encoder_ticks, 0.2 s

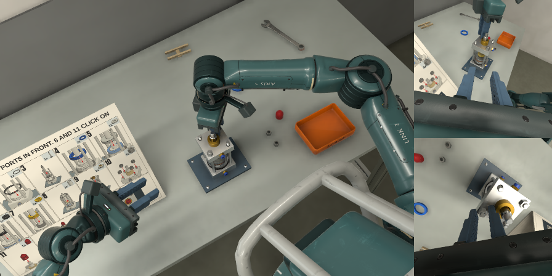R joints 98 15 -89 75 -83 94 -165, 516 -35 153, 1 1 -100, -72 70 0, 20. L joints 87 81 -81 121 -49 44 -45, 422 180 223, 30 -83 -47, -94 -34 0, 28. Torso joints 338. Base. Camera 43 138 1019, 46 -14 -88, -47 -88 -11
3164,2215,1030,2905,1100,3117,172,20,3033,2965,1132,3427,1492,2549,1541,28,338,0,0,2048

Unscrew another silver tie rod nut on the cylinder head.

3164,2215,1030,2905,1101,3117,175,27,3033,2965,1132,3427,1492,2549,1541,28,338,0,0,2048
